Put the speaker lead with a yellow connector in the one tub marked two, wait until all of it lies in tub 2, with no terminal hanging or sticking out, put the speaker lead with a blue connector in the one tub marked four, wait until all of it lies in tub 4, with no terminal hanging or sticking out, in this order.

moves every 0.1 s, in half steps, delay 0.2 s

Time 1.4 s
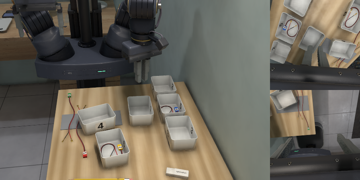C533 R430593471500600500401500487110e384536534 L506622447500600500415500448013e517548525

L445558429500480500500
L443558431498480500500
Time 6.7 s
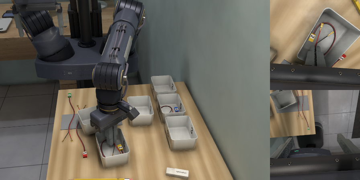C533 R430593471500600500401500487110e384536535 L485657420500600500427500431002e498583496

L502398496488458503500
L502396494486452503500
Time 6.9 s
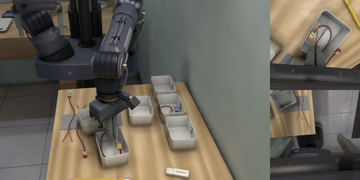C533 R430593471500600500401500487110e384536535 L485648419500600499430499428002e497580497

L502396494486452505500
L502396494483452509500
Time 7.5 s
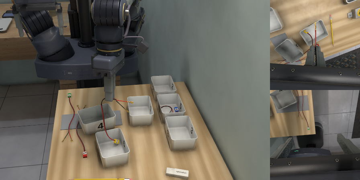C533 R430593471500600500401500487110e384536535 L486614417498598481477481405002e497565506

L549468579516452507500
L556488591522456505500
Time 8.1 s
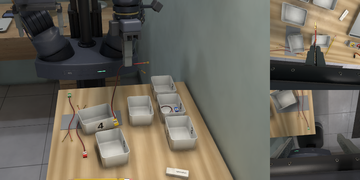C533 R430593471500600500401500487110e384536535 L499600437501599486532486406002e504547523

L554500593512462503500
L554500591506462502500
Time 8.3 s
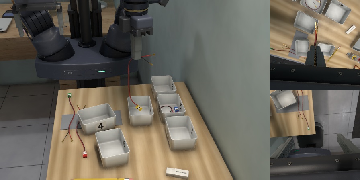C533 R430593471500600500401500487110e384536535 L505600447501600495546495412002e507544529

L554500591502462500500
L552500589500464500500
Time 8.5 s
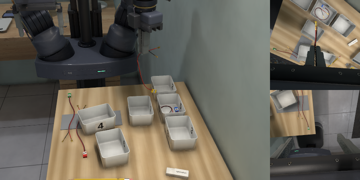C533 R430593471500600500401500487110e384535535 L511600457500600499558499419002e511540536

L554500591500462500500
L552500587502464500500
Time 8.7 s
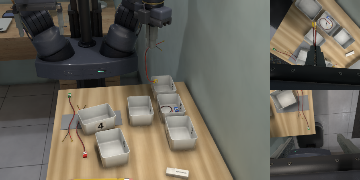C533 R430593471500600500401500487110e384535535 L517600467500600500570500428002e515537546

L545498575502468500500
L534498558502476500500
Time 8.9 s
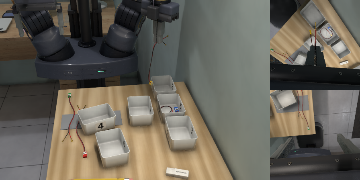C533 R430593471500600500401500487110e384536535 L523601477500600499580500439002e519535556

L523500541500484498500
L509500519500492498500
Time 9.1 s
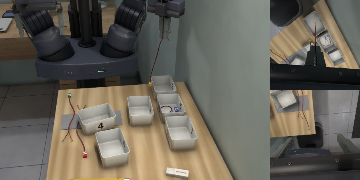C533 R430593471500600500401500487110e384536535 L528601485500600500586500450002e521534563

hold
hold
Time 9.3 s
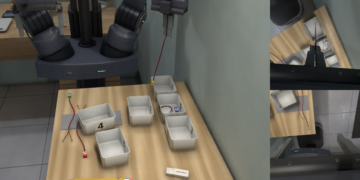C533 R430593471500600500401500487110e384536534 L531601490500600500590500455002e523534567

L498498502
hold
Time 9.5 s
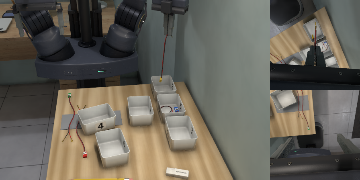C533 R430593471500600500401500487110e384536534 L531601490500600500590500456002e523534568

hold
hold
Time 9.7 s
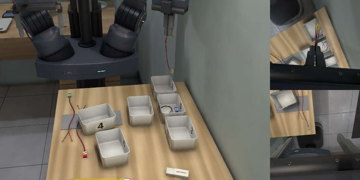C533 R430593471500600500401500487110e384536534 L531601490500600500590500456002e523534568

hold
hold
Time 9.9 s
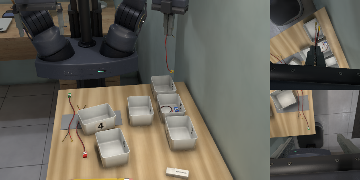C533 R430593471500600500401500487110e384536534 L531601490500600500590500456002e523534568

hold
hold
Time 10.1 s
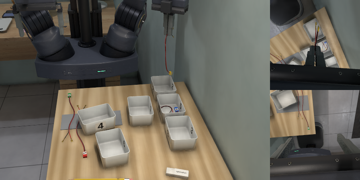C533 R430593471500600500401500487110e384536534 L531601490500600500590500456002e523534568

hold
hold
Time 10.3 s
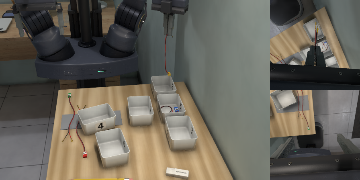C533 R430593471500600500401500487110e384536534 L531601490500600500590500456002e523534568

hold
hold
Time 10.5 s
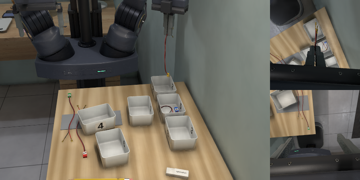C533 R430593471500600500401500487110e384536534 L531601490500600500590500456002e523534568

hold
hold
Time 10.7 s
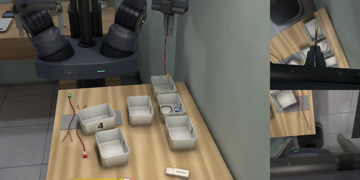C533 R430593471500600500401500487110e384536534 L531601490500600500590500456002e523534568

hold
hold
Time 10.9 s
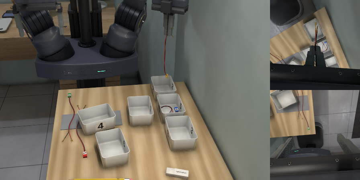C533 R430593471500600500401500487110e384536534 L531601490500600500590500456002e523534568

hold
hold
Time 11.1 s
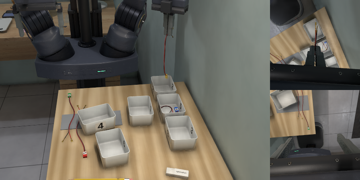C533 R430593471500600500401500487110e384536534 L531601490500600500590500456002e523534568

hold
hold
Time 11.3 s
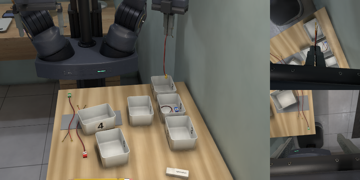C533 R430593471500600500401500487110e384536534 L531601490500600500590500456002e523534568

hold
L500522504
